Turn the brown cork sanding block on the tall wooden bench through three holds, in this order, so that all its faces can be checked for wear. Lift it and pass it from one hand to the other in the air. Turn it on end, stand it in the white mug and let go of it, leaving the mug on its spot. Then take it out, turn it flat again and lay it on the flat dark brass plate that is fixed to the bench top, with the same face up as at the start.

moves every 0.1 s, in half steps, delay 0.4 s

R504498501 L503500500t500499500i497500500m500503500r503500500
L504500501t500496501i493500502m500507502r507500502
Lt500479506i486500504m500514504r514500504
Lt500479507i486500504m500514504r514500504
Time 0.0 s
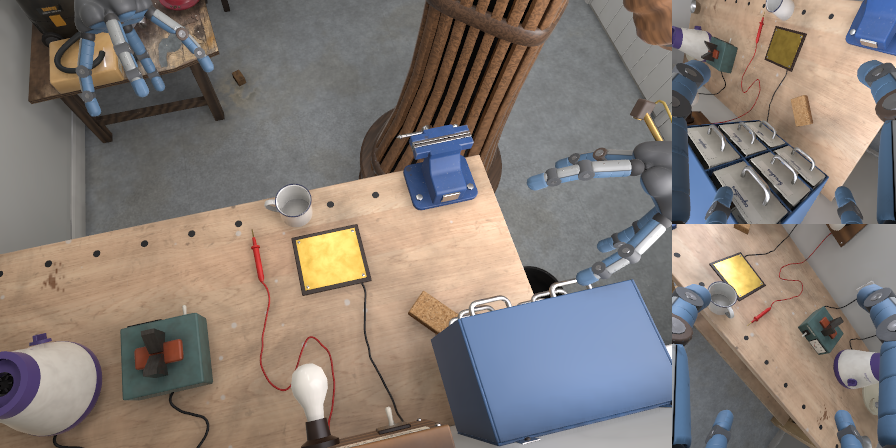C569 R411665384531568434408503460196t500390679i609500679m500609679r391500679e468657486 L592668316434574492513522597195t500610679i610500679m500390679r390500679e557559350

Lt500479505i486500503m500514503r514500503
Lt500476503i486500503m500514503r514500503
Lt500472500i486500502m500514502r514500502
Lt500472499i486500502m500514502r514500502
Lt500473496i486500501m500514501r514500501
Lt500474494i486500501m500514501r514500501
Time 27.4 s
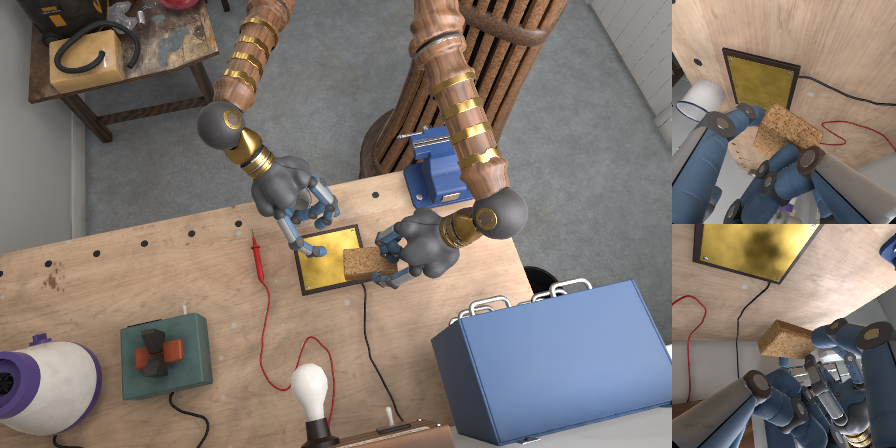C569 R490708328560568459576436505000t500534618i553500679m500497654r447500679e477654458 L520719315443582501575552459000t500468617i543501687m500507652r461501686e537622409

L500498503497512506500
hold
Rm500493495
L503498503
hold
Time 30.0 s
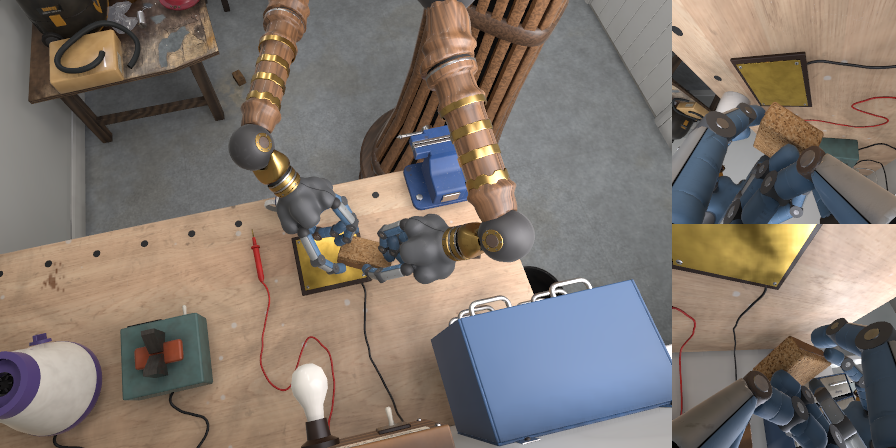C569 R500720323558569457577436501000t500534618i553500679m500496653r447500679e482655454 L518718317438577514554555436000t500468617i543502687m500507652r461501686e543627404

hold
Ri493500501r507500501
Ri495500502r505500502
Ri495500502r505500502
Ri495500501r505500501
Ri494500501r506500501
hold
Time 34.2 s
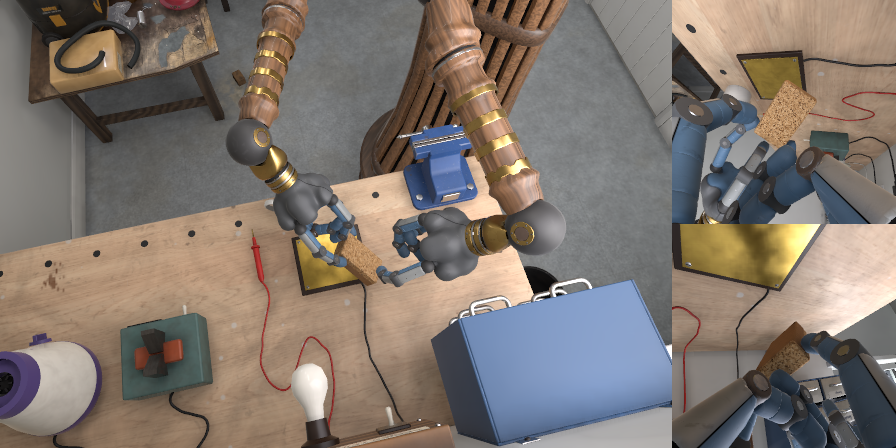C569 R497718325556571457579439501000t500533617i539501687m500494652r461500687e482655456 L526706315438578512557555439000t500465617i553500679m500503655r448500679e541624403

R474468545511488537500 L534432492506472500500e479458493
R474474545514488537500 L534430492507472501500e480456491
R473480546514490537500 L534430492506472503500e483456491
R474484545514488537500 L534430492506472503500e485454490
R473492546515488536500 L535430493506472503500e485454490
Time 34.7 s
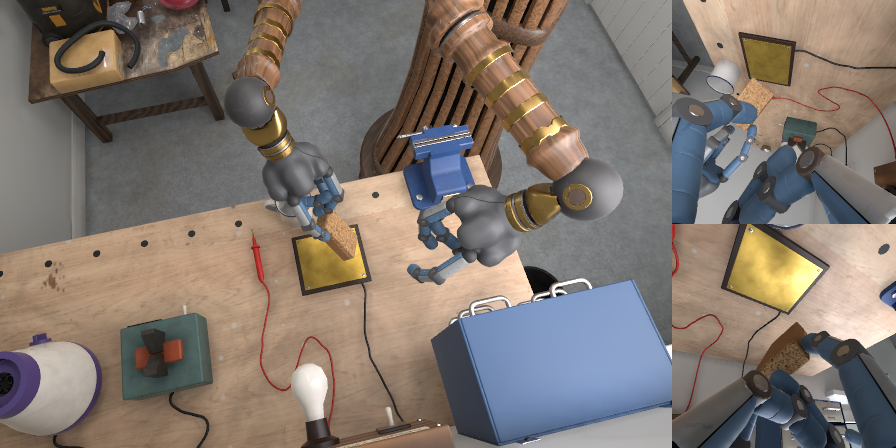C569 R488707336536587465593463503000t500532618i539501687m500494652r461500687e478657463 L536687312437578499571557458000t500465616i553500679m500503655r448500679e534614404

R471498545517488534500 L535430493506472503500e486454489
R471506545517488534500 L534432492506472506500e487454487
R474512545518488533500e477486494 L533432490506472506500e489450486
R477514539518488530500 L531440492506476506500e490456487
R480514534517490526500 L526450495504480504500e494464489
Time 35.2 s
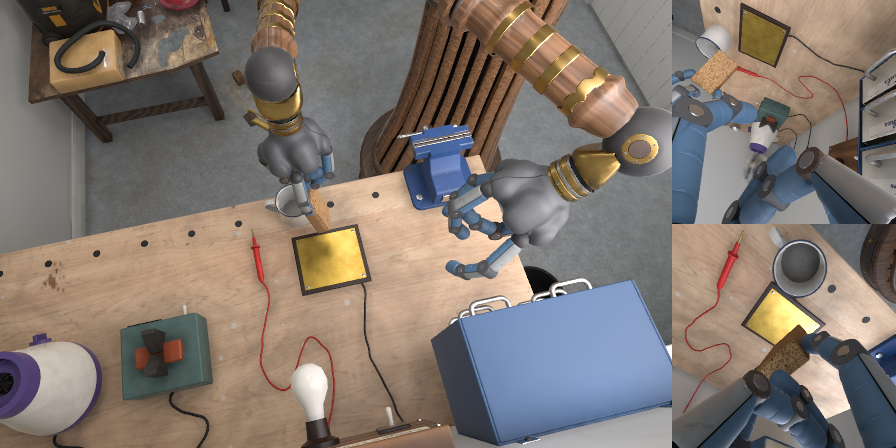C569 R479704348508597478599495511000t500533617i539501687m500494652r461501687e475656466 L545668309437576486578560482000t500465617i553500679m500503655r448500679e529602403

R488512525513494519500 L518466496503486503500e496474493
R491508517507496513500 L513480499501492501500
L508490500
hold
hold
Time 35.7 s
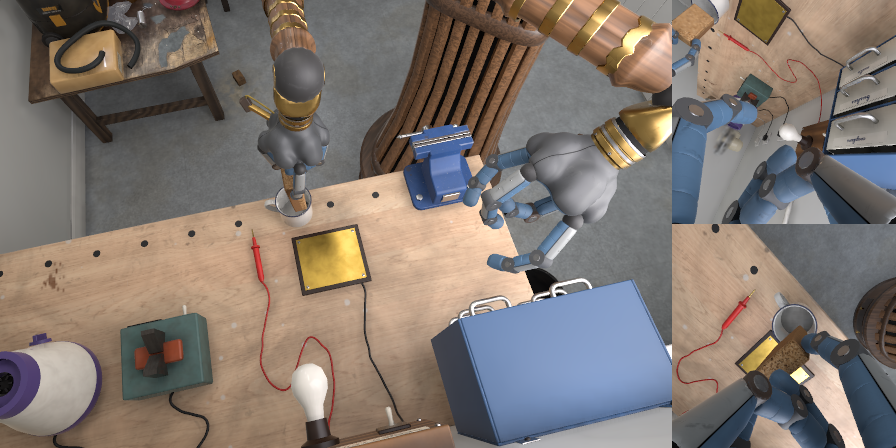C569 R471708359483598492596518522000t500533618i539502687m500494652r461501687e471654467 L552652306438574475577564502000t500465617i553500679m500503655r448500679e526590401

R503498503
hold
R503502503501500501500
R503508500500500503500
R503516500500500503500
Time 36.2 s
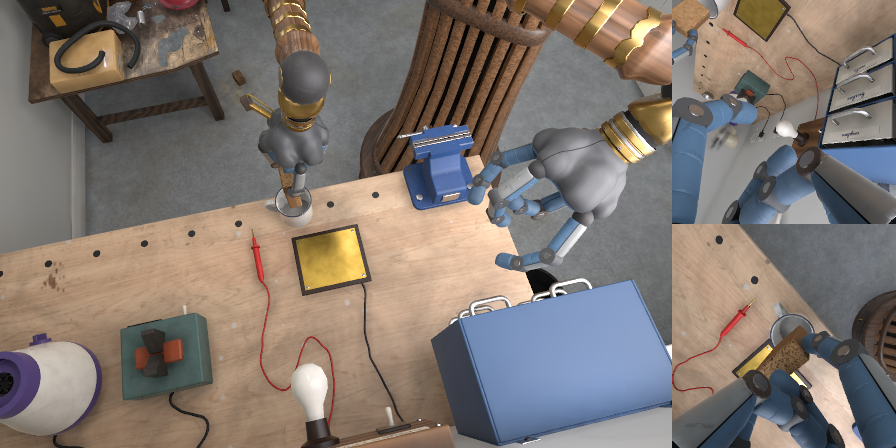C569 R470709360479598494595521523000t500533617i539502687m500494652r461501687e470654467 L553650306439574474576565504000t500465617i553500679m500503655r448500679e526588400

R503522500500500503500
R503528500500500503500
R504534501500500503500
R503542503
R503548503499500501500
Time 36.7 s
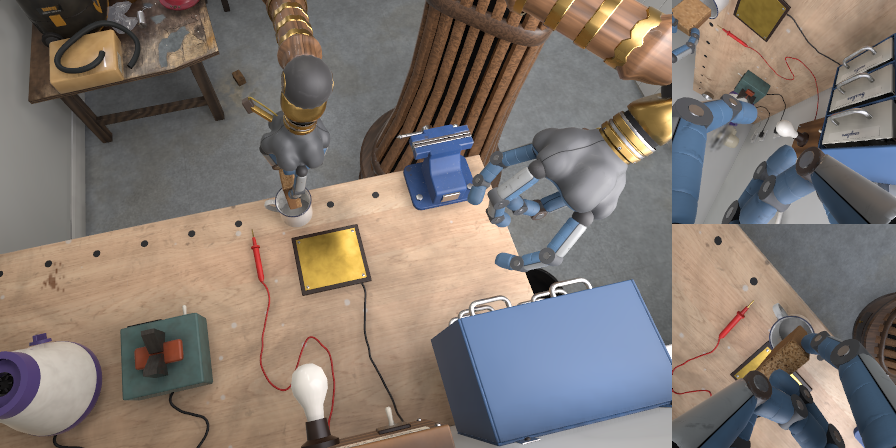C569 R470711361478597495595523524000t500533617i539502687m500494652r461501687e471654467 L553650306439574474576565504000t500465617i553500679m500503655r448500679e526588400

R501552501
R501550501
R504542501
R504532501
R504520501
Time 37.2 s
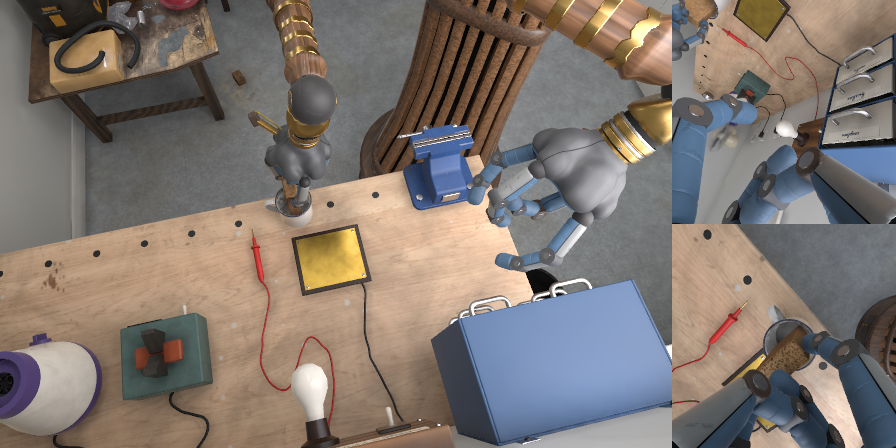C569 R470723360476597495594524523000t500533617i539502687m500494652r461501687e473656468 L553651306439574474576564504000t500465617i553500679m500503655r448500679e526588400

R503510503
hold
hold
hold
Rt500501504i506499499m500493494r494500499
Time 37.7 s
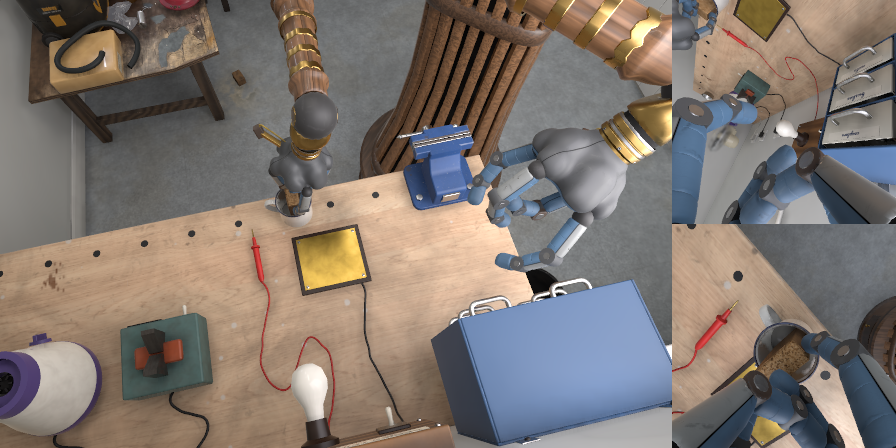C569 R470733360476597494594524523000t500533617i539502687m500494652r461501687e476657468 L553651306439574474576564504000t500465617i553500679m500503655r448500679e526588400

Rt500501505m500493495
Ri506498499r494499499
Rt500501505i506499499r494499499
Rt500501502i506500499r494500499
Rt500500501i506500499r494500499
Ri506500499r494500499
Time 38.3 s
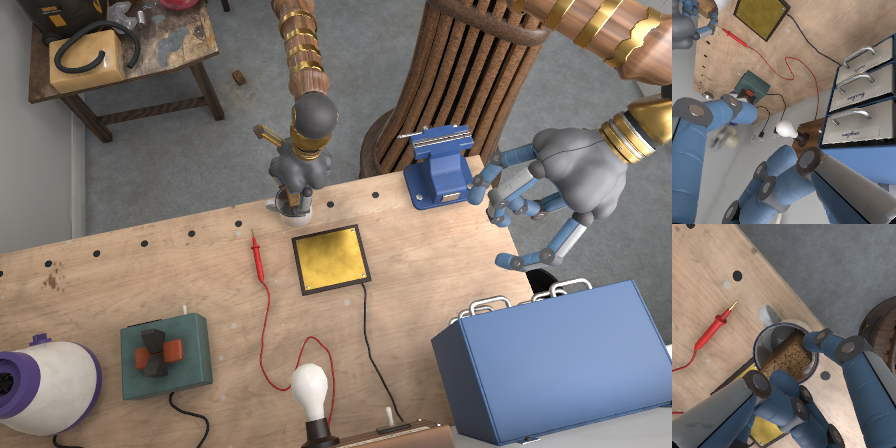C569 R470733360476597494594524523000t500533617i543501686m500494652r457501686e476658468 L553651306439574474576565504000t500465617i553500679m500503655r448500679e526588400

Rt500501502i506500499r494500499
Ri505500499m500493494r495500499
Rt500502503i505500498m500493493r495500498
Rt500501504i505500498r495500498
Rt500501505m500493494
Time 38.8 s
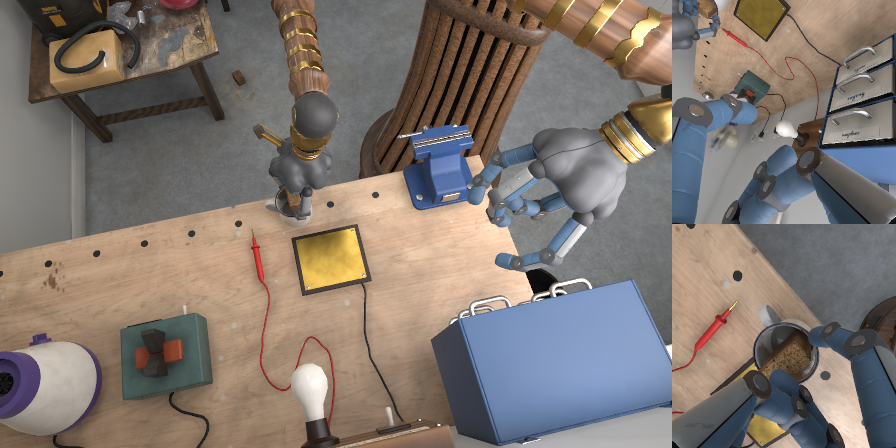C569 R470733360476597494594524523000t500532617i551500685m500493652r449500685e476658468 L553651306439574474576565504000t500465617i553500679m500503655r448500679e526588400

Ri501500498r499500498
R506494503499500504500i498500498r502500498
R511488503497500508500i497500498r503500498
R520480506497500517500i496500498r504500498
R527474507494500525500
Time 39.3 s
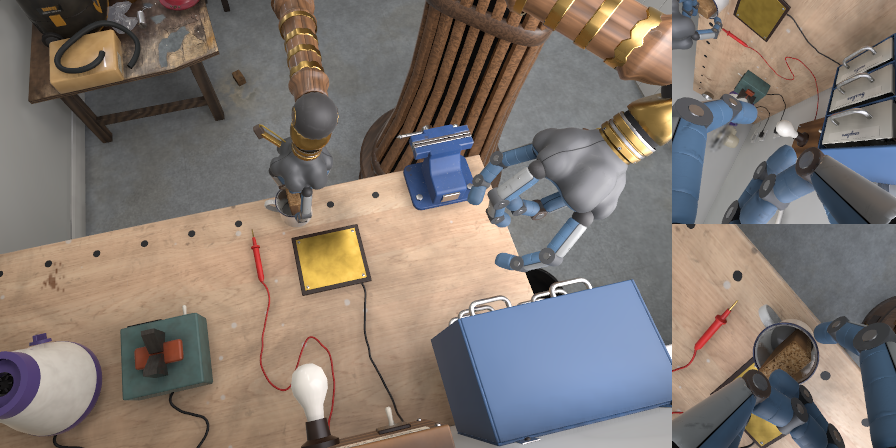C569 R470733360476597494594524523000t500534617i558500682m500494652r443500682e476658468 L553651306439574474576565504000t500465617i553500679m500503655r448500679e526588400

R534470509493502532500
R537470509493502535500m500493494
R540474509491500537500
R537480509491500537500
R532484507491502534500t500501503
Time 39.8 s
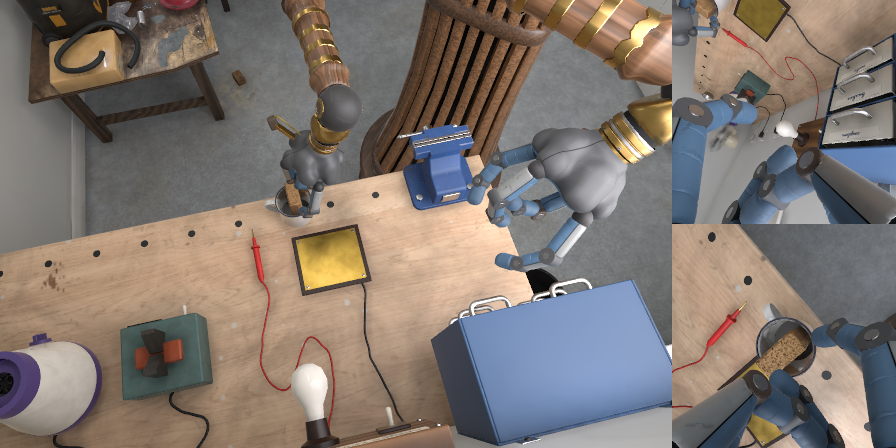C569 R474728361462592490589539522000t500534617i553500679m500494652r447500679e478659470 L553651306439574474576565504000t500465617i553500679m500503655r448500679e526588400

R527488507493502530500t500500502m500493494
R521494507496500521500
R513496504498500513500t500501503
R506498503t500501504m500493494
R503498503500500503500t500501505
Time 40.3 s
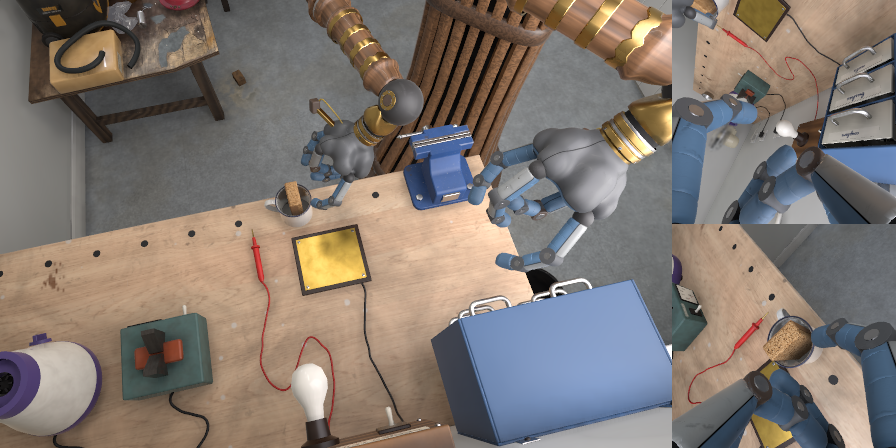C569 R482722363435575484573567516000t500533617i553500679m500494652r447500679e483661469 L553651306439574474576565504000t500465617i553500679m500503655r448500679e526588400

hold
hold
R497506500t500500502
R490516498m500493494
R480528497500500503500 L501498501
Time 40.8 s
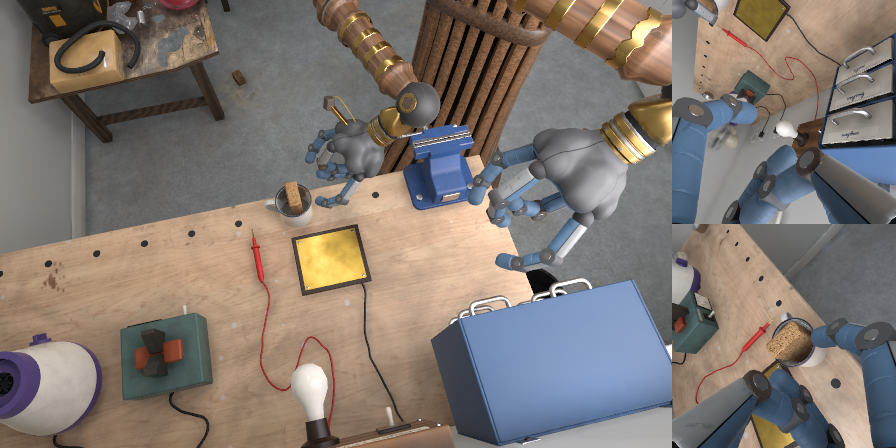C569 R484721363429568483566573516000t500533617i553500679m500494652r447500679e485661467 L553651306439574474576565504000t500465617i553500679m500503655r448500679e526588400

R472538497m500493494
R468542495500500503500t500501503
R466542494t500501504
R473534495499500501500t500501505
R480524497t500501505
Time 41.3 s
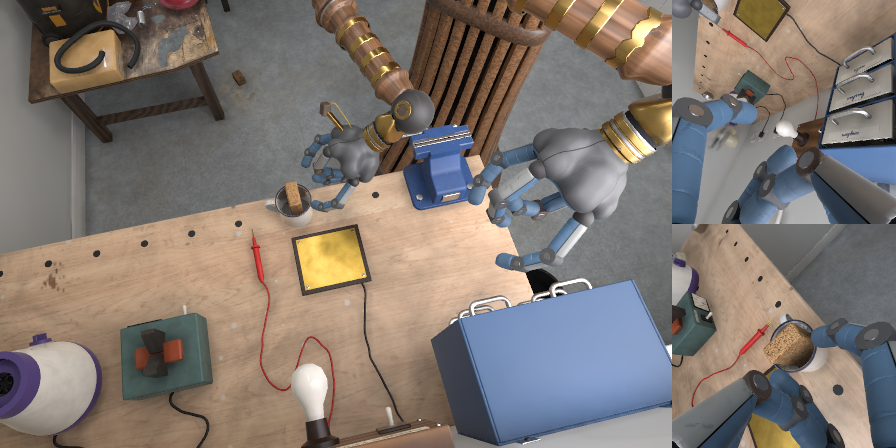C569 R481726363428567483566574516000t500533617i553500679m500493652r447500679e485661466 L553650306439574474576565504000t500465617i553500679m500503655r448500679e526588400

R487514498
R492506500t500501502
Rt500500501
hold
Rt500501502
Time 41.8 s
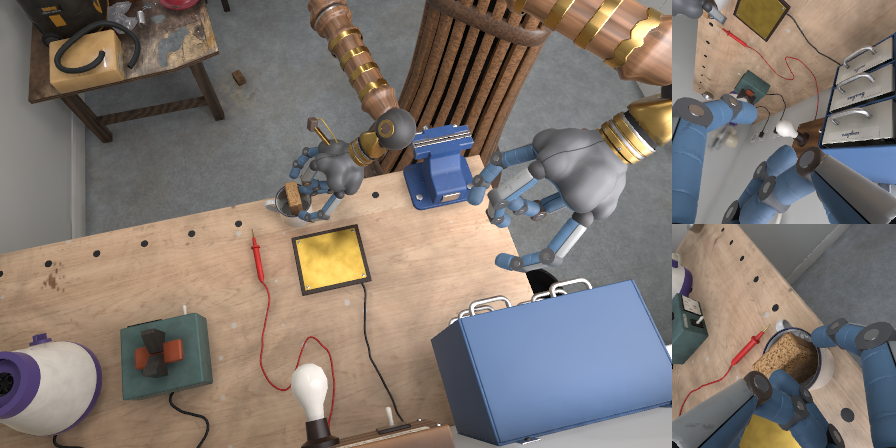C569 R473736361427566484564575515000t500533617i553500679m500494652r447500679e485661465 L553650306439574474576565504000t500465617i553500679m500503655r448500679e526588400

Rt500501503
Rt500501504i492500500m500493494r507500500
Rt500501505i495500502r505500502
Ri495500501r505500501
Ri495500501r505500501
Rt500501502i494500501m500493494r506500501
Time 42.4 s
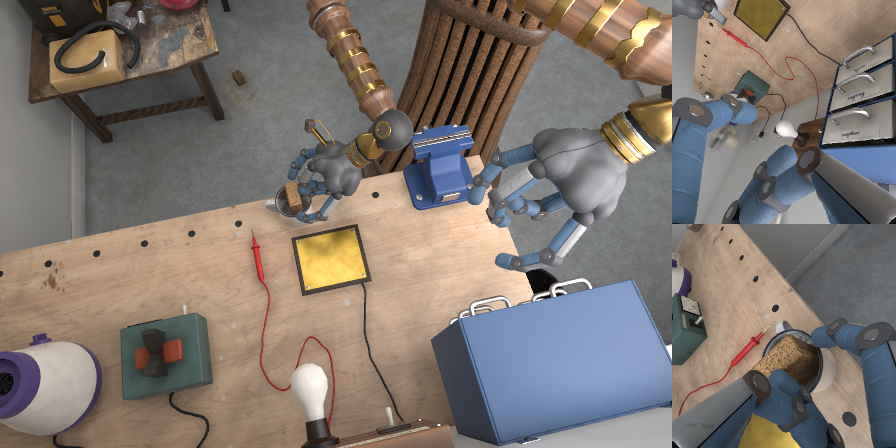C569 R472736361427566483565575515000t500533617i553500679m500493651r448500679e485661465 L553650306439574474576565504000t500465617i553500679m500503655r448500679e526588400

Rt500500501i494500501m500493494r506500501
Ri494500501r506500501
Rt500501502i494500501r506500501
Rt500501503i494500501m500493494r506500501
Rt500502504i494500501r506500501
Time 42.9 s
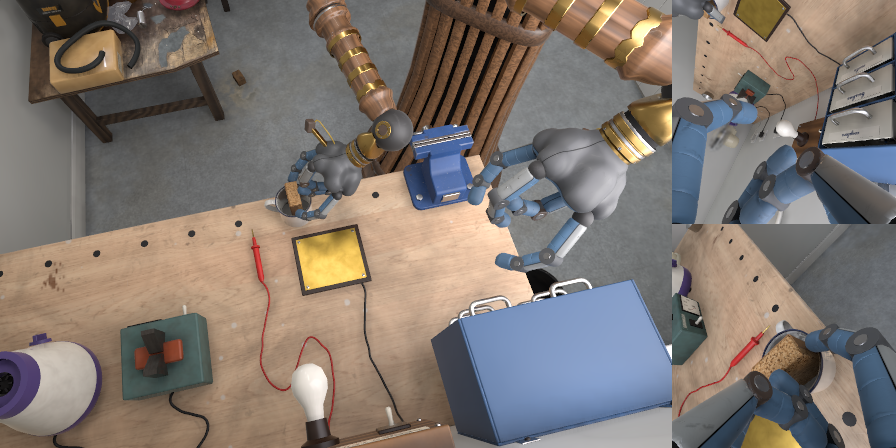C569 R472736361427566483565575515000t500533617i544500681m500494652r456500681e485661465 L553650306439574474576565504000t500465617i553500679m500503655r448500679e526588400

Rt500501505
Ri494500500r506500500
Rt500501505i494501500r506501500
R501498501t500501502
R501486501t500500501i494502500m500493494r506503500
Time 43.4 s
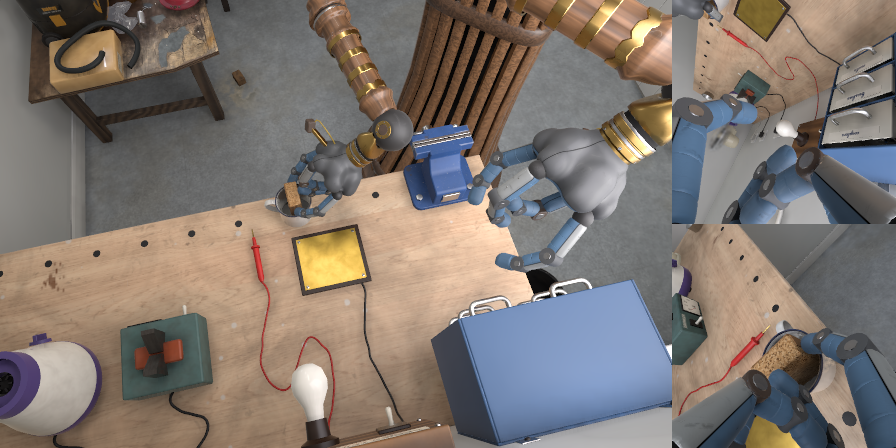C569 R472736361427566483565575515000t500533617i539500684m500493651r461500684e485661465 L553650306439574474576565504000t500465617i553500679m500503655r448500679e526588400

R500470503i494503500
R500442503
R501418501
R501402501e470482493
R503398503
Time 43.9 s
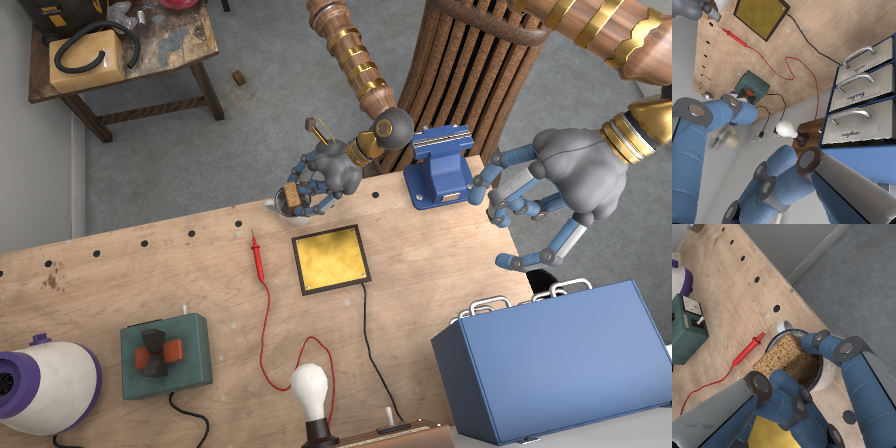C569 R472734361427566483565575515000t500533617i539501686m500493652r461501686e485661466 L553651306439574474576565504000t500465617i553500679m500503655r448500679e526588400

R504416507494506497500
R507442513489514491500
R511468520483520489500
R514486523479524487500
R515496521478528486500
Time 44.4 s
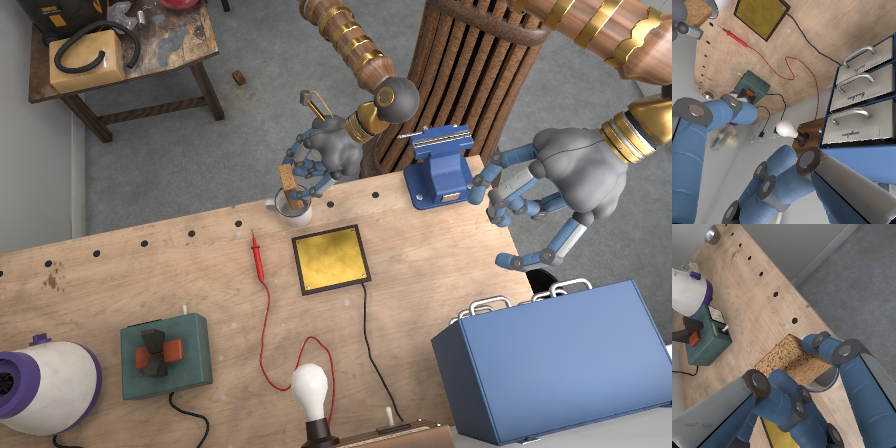C569 R472711361428567483565574515000t500532616i539502687m500492651r461502686e478658467 L553650306438574474576565504000t500465617i553500679m500503655r448500679e526588400

R514496520478528486500
R513498519479528484500
R511498517479528484500
R513500513480528486500
R514500511480528486500
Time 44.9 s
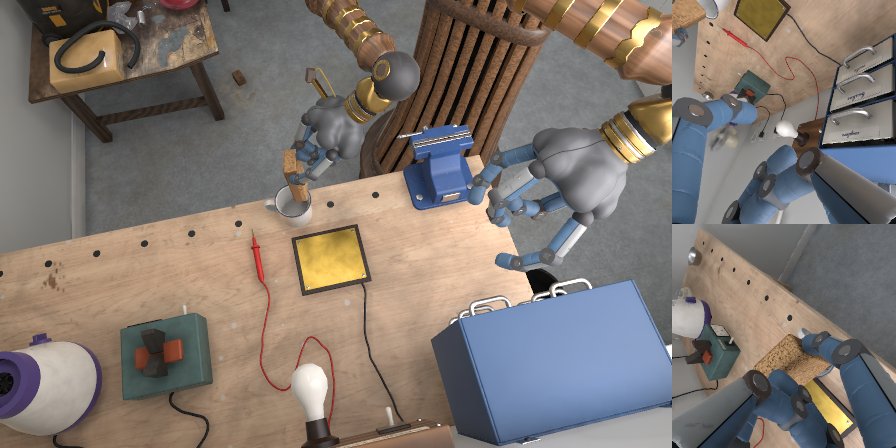C569 R475705366433573485575565487000t500532616i539502687m500492651r461502686e482662473 L553650306438574474576565504000t500465617i553500679m500503655r448500679e526588400

R513500510480528486500
R511500509480530486500
R513502507482530484500
R513502504483530486500
R510502502483530486500
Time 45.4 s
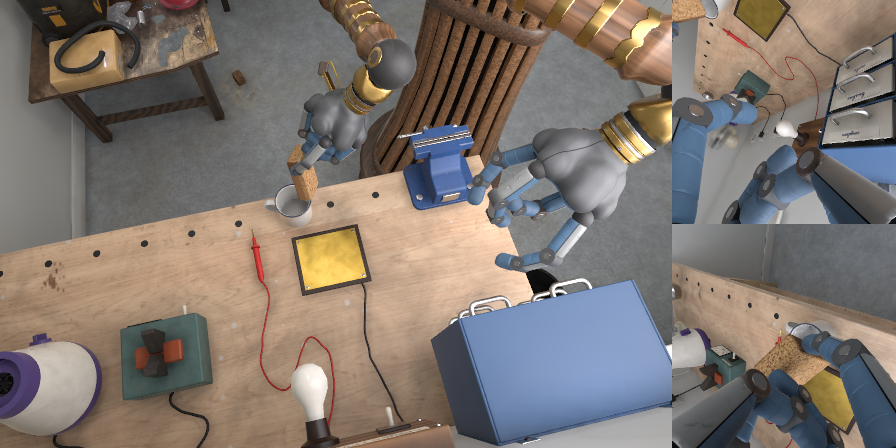C569 R479706370441580487576548456000t500532616i539502687m500492651r461502686e492667478 L553650306439574474576565504000t500465617i553500679m500503655r448500679e526588400

R511506500483532486500
R510506499483532486500
R510506496486530486500
R510506493486532486500
R510508490486532486500
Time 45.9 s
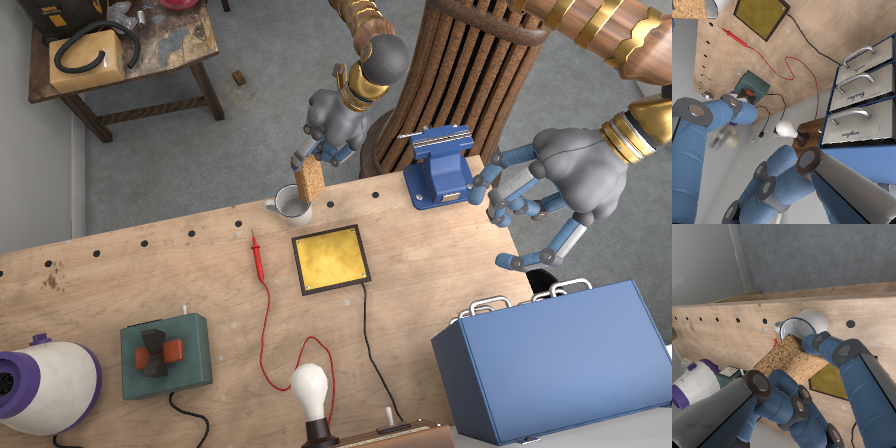C569 R482707370450586488564528429000t500532616i539502687m500492651r461502686e500670479 L553650306439574474576565504000t500465617i553500679m500503655r448500679e526588400

R510510490486532486500
R509508489486532486500
R509508486487534484500
R509512483489534486500
R509512480489534486500
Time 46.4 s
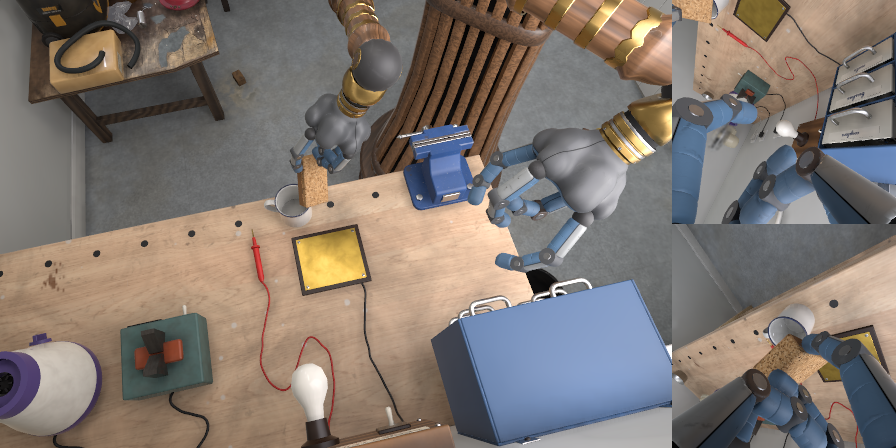C569 R484710368458591491541510409000t500532616i539502687m500492651r461502686e502670476 L553650306439574474576565504000t500465617i553500679m500503655r448500679e526588400

R507512479490534487500
R507512476490534487500
R509514475492534486500
R507516473492534486500
R506516472492534486500
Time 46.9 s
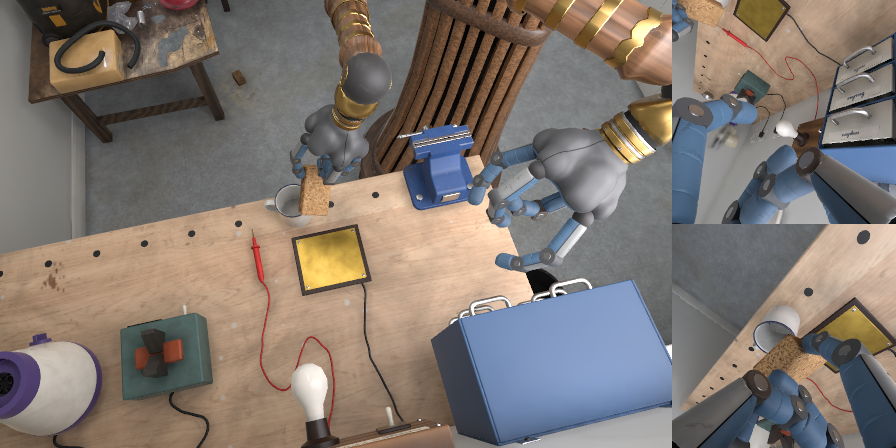C569 R486713363468595493510496401000t500532616i539502687m500492651r461502686e502668471 L553650306439574474576565504000t500465617i553500679m500503655r448500679e526588400

R506516469493534487500
R506516466493536487500
R506520466494536489500
R506520463494536489500e485476456
R506520460496536487500e486474455
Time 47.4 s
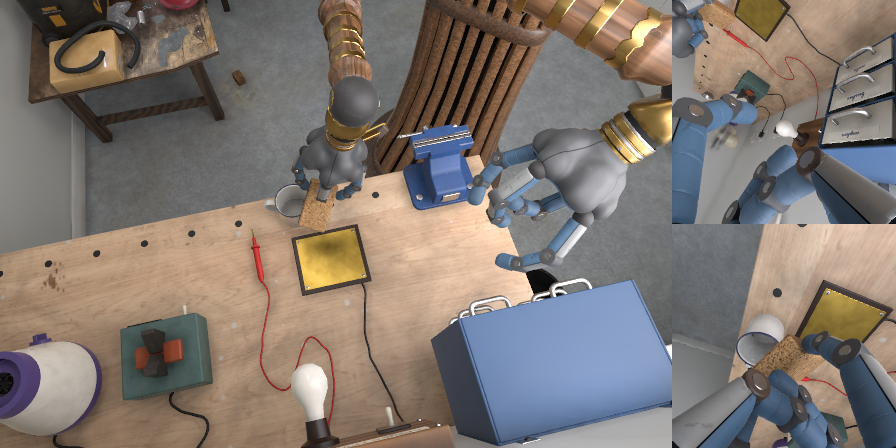C569 R488718355478598495476490403000t500532616i539502687m500492651r461502686e500665463 L553650306439574474576565504000t500465617i553500679m500503655r448500679e526588400

R503520458496536487500
R503520458497536489500
R505520456497536489500
R505522453497534489500
R503524452497534489500
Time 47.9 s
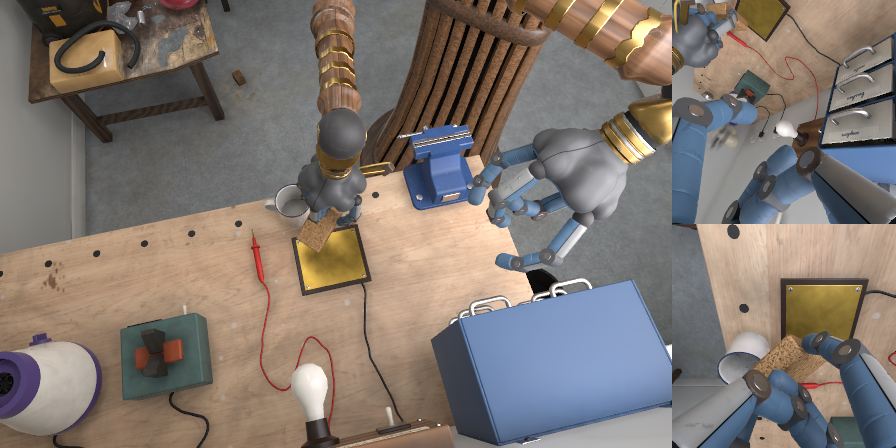C569 R490724345488599498443491418000t500532616i539502687m500492651r461502686e498660452 L553651306439574474576565504000t500465617i553500679m500503655r448500679e526588400

R503518460499528490500
R502512473500520494500
R502504487500510497500
hold
R500496503497500500500
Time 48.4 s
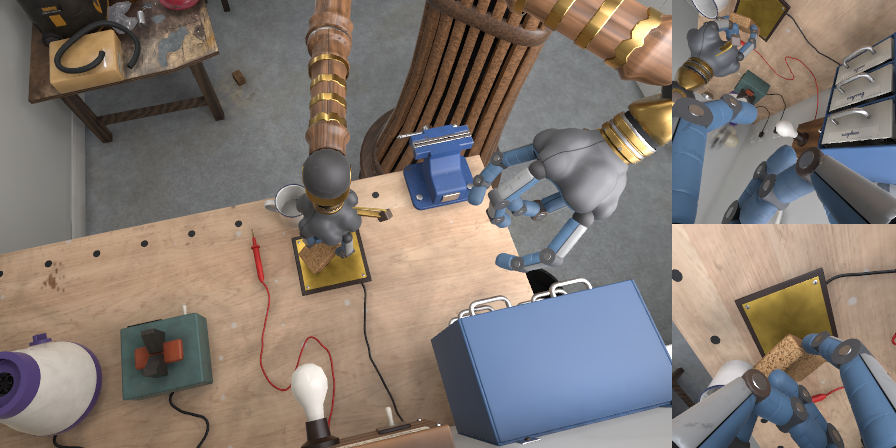C569 R491731332499600500419499441000t500532616i539502687m500492651r461502686e498651438 L553650306439574474576565504000t500465617i553500679m500503655r448500679e526588400

hold
R501500504
R501504504499500501500
R503510506496500504500
R508518509493500510500
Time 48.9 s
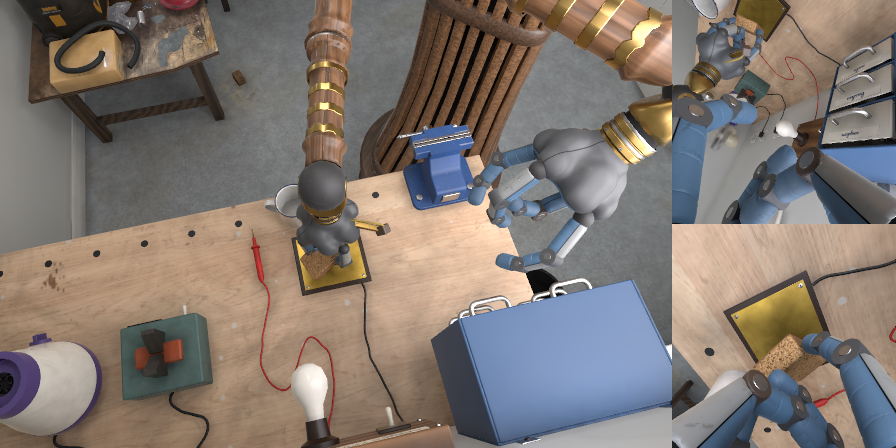C569 R491732329501600500415500447000t500532616i539502687m500492651r461502686e499648433 L553650306438574474576565504000t500465617i553500679m500503655r448500679e526588400

R514524514490500515500
R520528517486500522500
R524528519481500527500
R524528519481500529500
R522528517480500531500
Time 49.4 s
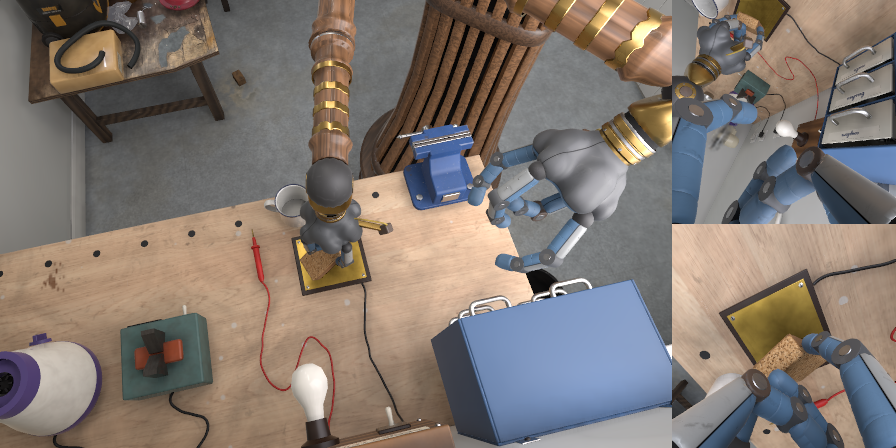C569 R492736330496600496415494447000t500532616i539502687m500492651r461502686e500650436 L553651306439574474576565504000t500465617i553500679m500503655r448500679e526588400

R522528514478500532500
R521530513478500532500
R518528513481500532500
R517528511481500529500
R514526509483500525500
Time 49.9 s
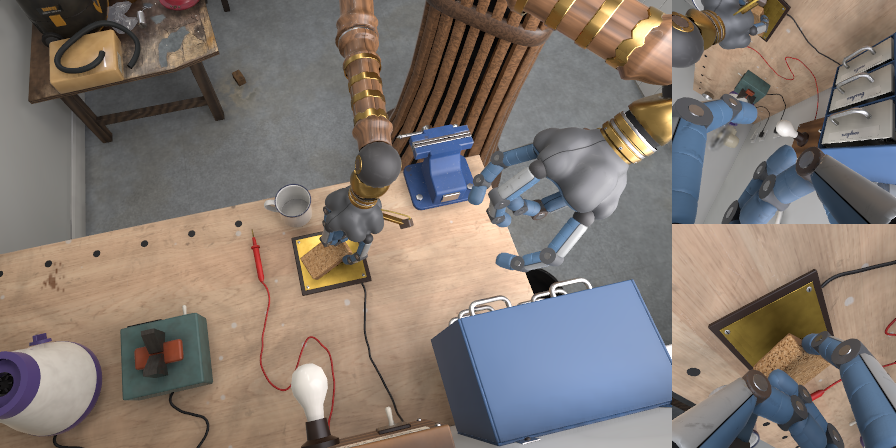C569 R497744333471594480420465451000t500532616i539502687m500492651r461502686e507661449 L553650306438574474576565504000t500465617i553500679m500503655r448500679e526588400

R510520507486500522500
R507514507490500515500
R503508506494500508500
R500502503
R500500503499498501500
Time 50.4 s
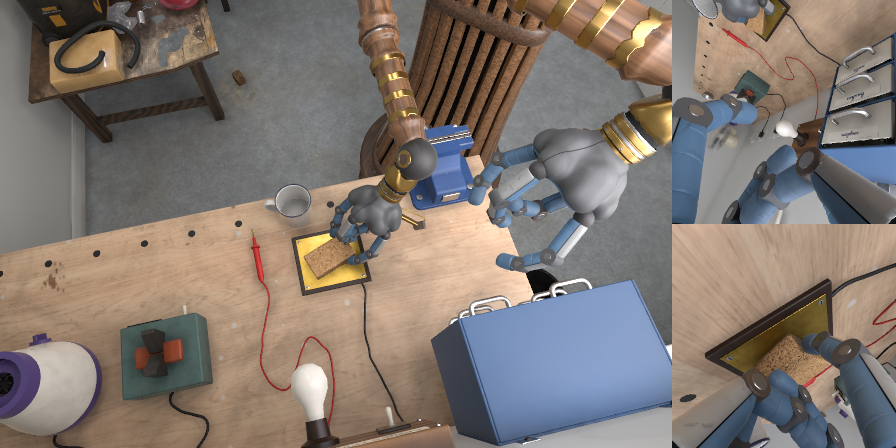C569 R500751335448578466433438459000t500532616i539502687m500492651r461502686e515666457 L553650306438574474576565504000t500465617i553500679m500503655r448500679e526588400

R500500503
R500500503500500500500
Rt500502504i508500501m500493495r492500501
Rt500502505i506498500r494499500
Rr494498499
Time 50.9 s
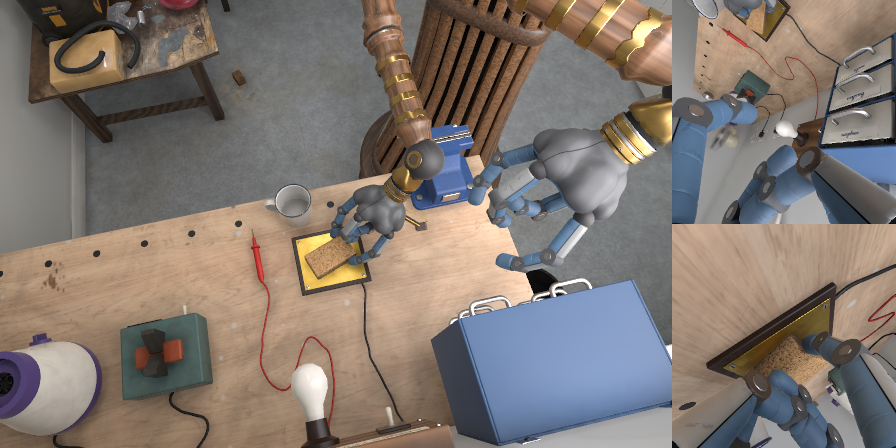C569 R501752335444574462437432461000t500532616i539503687m500492651r461503686e517667458 L553651306438574474576565504000t500465617i553500679m500503655r448500679e526588400

Rt500501505i506498499r494498499
Rt500501505i506499499m500493493r494499499
Rt500501502r494499499
Rt500500501i506499499m500493493r494499499
Ri506499499r494499499
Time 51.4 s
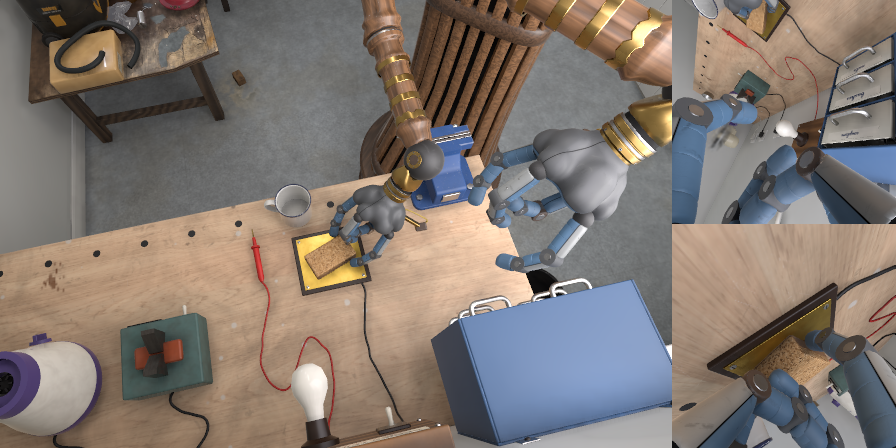C569 R501752335444574462437432461000t500533617i545501687m500494652r456501686e517667458 L553651306438574474576565504000t500465617i553500679m500503655r448500679e526588400

Rt500501503r495500499
Ri505500498r495500498
Rt500501504i505500499m501493495r495500499
Rt500501505i505500499r495500499
Ri505500498r495500498
